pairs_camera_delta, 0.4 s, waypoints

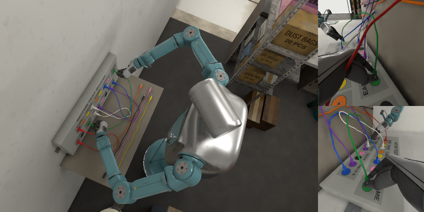R -254 -210 1333, -77 -8 63, -43 80 -42, 1, tips 14 35 126, 16 56 127, 6 45 65. L -396 122 1282, -79 -6 61, -38 82 -42, 1, tips 15 -36 125, 16 -58 127, 6 -45 66. Base. Camera 1346, 14 -40 -91

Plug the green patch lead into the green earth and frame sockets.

R: position x=-6 y=-2 z=+0 rotation rx=+0.0 ry=-0.1 rz=+0.0 grip=-1 thumb thumb_x=+1 thumb_y=+11 thumb_z=-3 index index_x=+2 index_y=-12 index_z=-4 middle middle_x=+0 middle_y=+0 middle_z=+0 | L: position x=-6 y=-2 z=+0 rotation rx=+0.0 ry=+0.1 rz=+0.0 grip=-1 thumb thumb_x=+1 thumb_y=-7 thumb_z=-2 index index_x=+1 index_y=+8 index_z=-2 middle middle_x=+0 middle_y=+0 middle_z=+0
